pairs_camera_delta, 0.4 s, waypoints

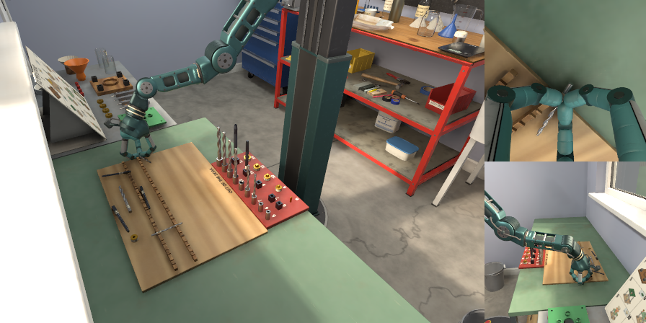R -356 -18 1103, -2 80 60, 63 -45 63, 2, tips 0 -13 136, 6 4 137, -7 4 136. Base. Camera 657, 1 -80 -60

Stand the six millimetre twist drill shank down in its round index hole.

position x=+0 y=-4 z=-3 grip=-2 thumb thumb_x=+0 thumb_y=+5 thumb_z=-2 index index_x=-4 index_y=-3 index_z=-4 middle middle_x=+5 middle_y=-3 middle_z=-3 | base forward=+0 left=+0 turn_left=+0.0
